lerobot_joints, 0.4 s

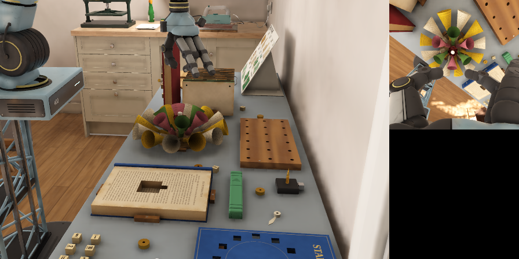R joints 7 9 11 122 -3 50 56, 558 19 1070, 0 -1 -100, 63 -78 1, 45, tips 0 -35 158, 30 123 159, 0 33 160, -30 124 157. Torso joints 487. Base. Camera 662 -1222 1379, -4 92 -38, 100 5 0
{"j1.pos": 7.4, "j2.pos": 9.1, "j3.pos": 11.0, "j4.pos": 121.5, "j5.pos": -3.3, "j6.pos": 49.7, "j7.pos": 56.5, "grip.pos": 29, "thumb_x.pos": 0.0, "thumb_y.pos": -35.2, "thumb_z.pos": 158.1, "index_x.pos": 30.3, "index_y.pos": 122.8, "index_z.pos": 158.7, "middle_x.pos": 0.0, "middle_y.pos": 33.0, "middle_z.pos": 160.2, "ring_x.pos": -30.3, "ring_y.pos": 124.3, "ring_z.pos": 156.6, "t1.pos": 486.8, "forward.pos": 0.0, "left.pos": 0.0, "turn_left.pos": 0.0}

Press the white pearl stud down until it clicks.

{"done": true}
